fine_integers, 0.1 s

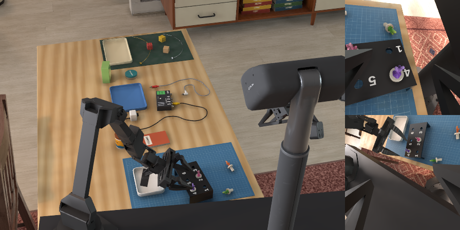R 253 -98 1071, 18 67 -72, 59 -66 -47, 66. L 291 129 820, -17 -80 -57, -98 20 0, 66. Camera -881 284 2050, 78 -7 -63, -10 -100 -1
25329,-9767,107128,-23389,-6861,-5158,6600,29144,12919,82025,14442,-17757,7509,6571

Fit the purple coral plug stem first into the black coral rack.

25321,-9776,107122,-23407,-6874,-5149,6600,29691,14612,85339,14481,-17727,7563,6571
